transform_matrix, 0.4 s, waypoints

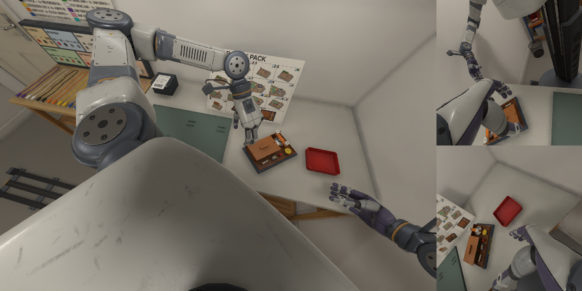R 443 -135 146, -18 89 -41, 79 -11 -60, 96, tips 15 -12 123, 21 106 124, 4 106 125, -13 107 122, -28 104 102. L 360 210 191, -1 0 -100, 25 97 0, 65, tips 15 -7 125, 24 -86 126, 6 -87 125, -10 -40 66, -21 -39 59. Base. Head 47 60. Camera 94 49 633, 33 36 -87, 74 -68 0
right matrix: 0.584 0.791 -0.183 0.443 0.434 -0.114 0.894 -0.135 0.686 -0.601 -0.409 0.146; gripper: 0.096; thumb: 0.015 -0.012 0.123; index: 0.021 0.106 0.124; middle: 0.004 0.106 0.125; ring: -0.013 0.107 0.122; little: -0.028 0.104 0.102
left matrix: -0.969 0.246 -0.006 0.360 0.246 0.969 -0.004 0.210 0.005 -0.005 -1.000 0.191; gripper: 0.065; thumb: 0.015 -0.007 0.125; index: 0.024 -0.086 0.126; middle: 0.006 -0.087 0.125; ring: -0.010 -0.040 0.066; little: -0.021 -0.039 0.059
base: 0.000 0.000 0.000
head: 0.826 1.055

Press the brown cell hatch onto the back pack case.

right matrix: 0.584 0.791 -0.183 0.443 0.434 -0.114 0.894 -0.135 0.686 -0.602 -0.409 0.146
left matrix: -0.969 0.247 -0.011 0.355 0.247 0.969 -0.002 0.215 0.010 -0.005 -1.000 0.194; gripper: 0.064; index: 0.023 -0.087 0.125
